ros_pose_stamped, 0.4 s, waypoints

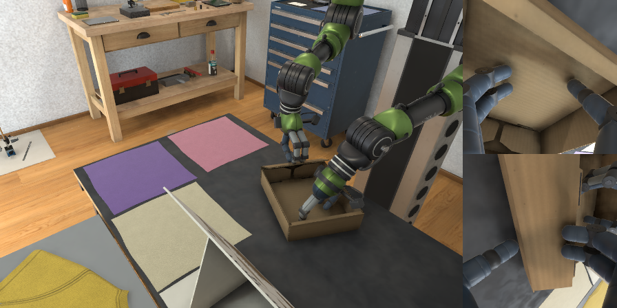R 424 -4 65, 18 52 -84, 27 79 55, 45, tips 0 -31 129, 12 31 130, -12 30 131. L 468 135 22, 1 -25 -97, 99 15 -2, 64, tips 0 41 145, 12 -40 146, -12 -40 146. Base. Camera 962 540 617, -43 -70 -58, -86 51 1
right_pose: {position: {x: 0.4238, y: -0.0038, z: 0.0647}, orientation: {x: 0.156, y: 0.945, z: 0.282, w: 0.048}}
right_gripper: {position: 0.0445}
right_thumb: {thumb_x: 0.0000, thumb_y: -0.0314, thumb_z: 0.1294}
right_index: {index_x: 0.0115, index_y: 0.0305, index_z: 0.1304}
right_middle: {middle_x: -0.0115, middle_y: 0.0299, middle_z: 0.1306}
left_pose: {position: {x: 0.4680, y: 0.1346, z: 0.0215}, orientation: {x: 0.647, y: 0.752, z: -0.091, w: 0.088}}
left_gripper: {position: 0.0642}
left_thumb: {thumb_x: 0.0000, thumb_y: 0.0413, thumb_z: 0.1453}
left_index: {index_x: 0.0115, index_y: -0.0402, index_z: 0.1462}
left_middle: {middle_x: -0.0115, middle_y: -0.0396, middle_z: 0.1463}
base: {forward: 0.0000, left: 0.0000, turn_left: 0.000}

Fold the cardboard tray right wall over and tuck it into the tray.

right_pose: {position: {x: 0.4303, y: 0.0119, z: 0.0495}, orientation: {x: 0.158, y: 0.956, z: 0.245, w: 0.042}}
right_gripper: {position: 0.0450}
right_index: {index_x: 0.0115, index_y: 0.0312, index_z: 0.1306}
right_middle: {middle_x: -0.0115, middle_y: 0.0300, middle_z: 0.1308}
left_pose: {position: {x: 0.4639, y: 0.1343, z: 0.0091}, orientation: {x: 0.647, y: 0.751, z: -0.085, w: 0.098}}
left_gripper: {position: 0.0666}
left_thumb: {thumb_x: 0.0000, thumb_y: 0.0415, thumb_z: 0.1453}
left_index: {index_x: 0.0115, index_y: -0.0432, index_z: 0.1492}
